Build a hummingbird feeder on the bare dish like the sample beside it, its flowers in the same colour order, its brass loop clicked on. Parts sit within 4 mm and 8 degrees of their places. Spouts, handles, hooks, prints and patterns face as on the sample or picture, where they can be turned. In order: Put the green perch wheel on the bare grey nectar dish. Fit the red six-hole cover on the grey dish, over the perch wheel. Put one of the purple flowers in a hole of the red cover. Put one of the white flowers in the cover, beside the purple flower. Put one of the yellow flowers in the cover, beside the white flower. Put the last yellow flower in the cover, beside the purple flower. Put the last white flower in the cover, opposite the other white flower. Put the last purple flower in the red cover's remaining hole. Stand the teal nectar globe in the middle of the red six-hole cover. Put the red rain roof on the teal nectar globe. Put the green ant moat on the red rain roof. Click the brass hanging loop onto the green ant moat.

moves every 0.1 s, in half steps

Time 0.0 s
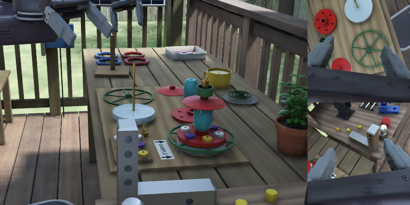C520 R468542463565555447435503424094e420451528 L476566629511584447408529527094e428463650

R498498501 L498498501
R498492501 L498500501498496501500
R497482502 L498502501496490500500
R497470502 L498506501492482502500
R497458502 L499508503489474504500
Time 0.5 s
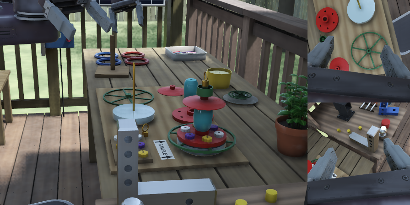C520 R468538463564555447435503424094e420449530 L476567629515582445406529517094e428463651

R498458501 L501510502485468506500
R498468501e494484515 L501512502484466504500
R498480501e497488506 L500512500484466504500
Re498494501 L501512502484464504500
L501512502485464506500
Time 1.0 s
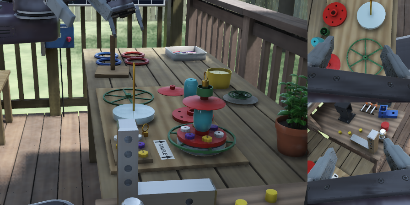C520 R468532463564555447435503424094e418446535 L477571629530575441404524483094e429465654

L501510502485464506500
L501510502484464504500
L502512503484464504500
L500512504484464504500
L500512504484466504466
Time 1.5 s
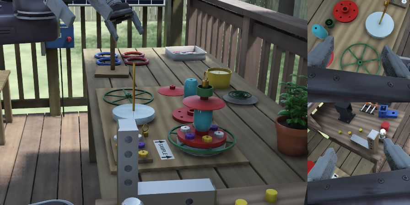C520 R468532463565555447435503424094e418446535 L477574629545569443415515450094e430468656

L502512503484466504500
L502512503485464506500
L500512504485464506500
L500510504487468505500
L500508504489474504500
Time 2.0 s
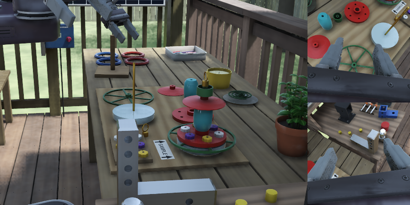C520 R468532463565555447435503424094e418446535 L478578630558564450433503426060e431472656

L499506503492480502500
L498504501494488501500
hold
hold
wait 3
R497496502 L497496502
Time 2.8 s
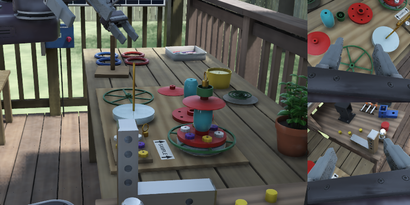C520 R468532463565555447435503424094e418446535 L478578630561563452439499421060e432473656

hold
L498498501
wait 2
L498500501
R498504501e501506497 L498506501e497508499
R498516501e501518497 L498516501e497520499
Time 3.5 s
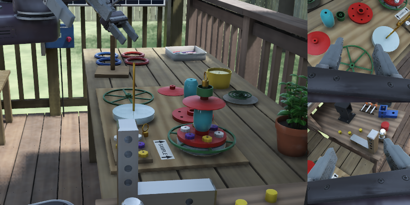C520 R468533463565555447435503424094e418446535 L478579630561563452439499421060e432474656

R498530501e501530497 L498530501e503530501
R498540501e502536492 L498540501e508540502
R499540503e502536492 L498540501e505540502
R498534501e501534497 L498534501e500536500
R498532501e500534500 L498534501e500534500
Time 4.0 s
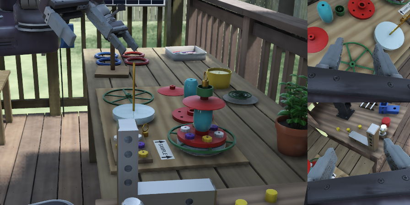C520 R468543463565555447435503424094e419454533 L478589630561563452439499421060e433483656

R497532502e500534500 L498534501e502534499
R497530502e499532503 L498530501e500532500
R498530501e498532501 L498530501e500532500
R498530501e500532500 L498530501e500532500
R498528501e500532500 L498530501e500530500
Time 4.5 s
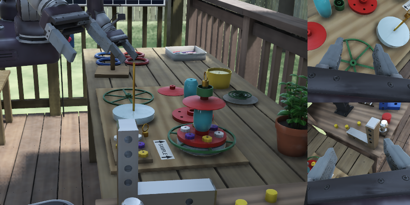C520 R468551463565555447435503424094e419463533 L478598630561563452439499421060e433492656

R498526501e499530503 L498528501e497528499
R498530501e500532500 L498530501e500532500
R498530501e500532500 L498530501e500532500
R498532501e500532500 L498532501e500532500
R498532501e500534500 L498532501e500534500
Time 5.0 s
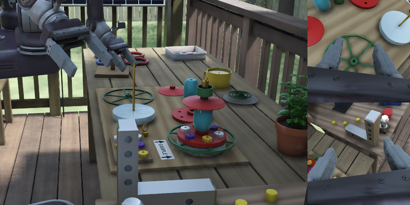C520 R468560463565555447435503424094e419471533 L478606630561563452439499421060e433500656

R498532501e500534500 L498532501e500534500
R498530501e500532500 L498532501e500532500
R497530502e500532500 L498530501e500532500
R497530502e500532500 L498530501e500532500
R498528501e501532502 L498530501e500530500
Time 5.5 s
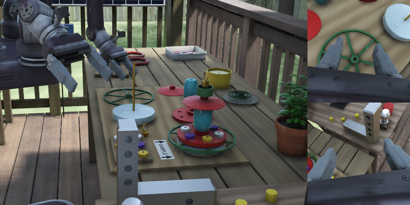C520 R467568463565555447435503424094e419480533 L478615630561563452439499421060e433509656

R498528501e501532502 L498528501e499530498
R498528501e500532500 L498530501e499530498
R498526501e499530503 L498526501e497528499
R498514501e499524510 L498514501e492518498
hold
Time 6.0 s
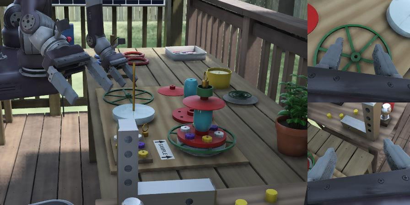C520 R468574463565555447435503424094e418488534 L478621630561563452439499421060e432516656

hold
hold
hold
hold
L500514500500500500480
L500530500
